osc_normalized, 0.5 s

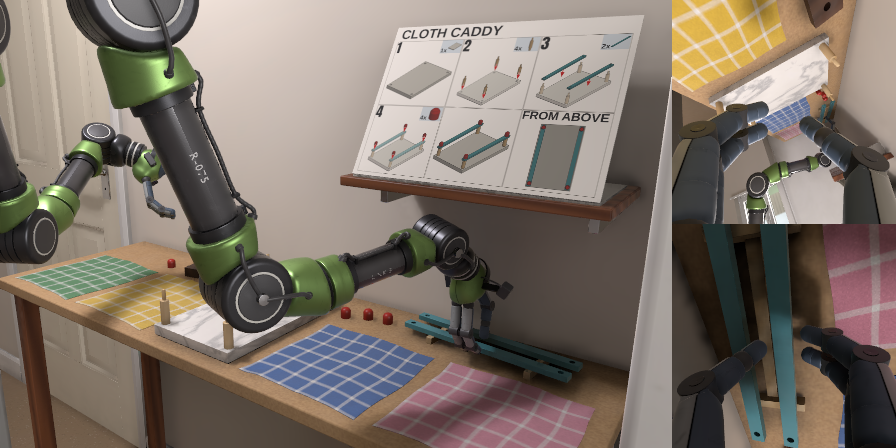R 623 -432 38, 18 -13 -98, -98 10 -19, 32, tips 0 -25 145, 12 24 147, -12 24 147. L 514 253 216, 9 -66 -74, 83 -36 42, 29, tips 0 24 145, 12 -23 147, -12 -23 147. Base. Camera -332 -792 501, 79 56 -24, 58 -81 1

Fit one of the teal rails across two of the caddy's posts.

[0.014, 0.001, -0.055, 0.007, 0.145, -0.010, 0.48, 0.000, 0.000, 0.000, 0.000, 0.000, 0.000, 0.000, 0.000, 0.000, 0.000, 0.000, 0.000, 0.000, 0.000, 0.000, 0.52, 0.000, 0.000, 0.000, 0.000, 0.000, 0.000, 0.000, 0.000, 0.000, 0.000, 0.000, 0.000]
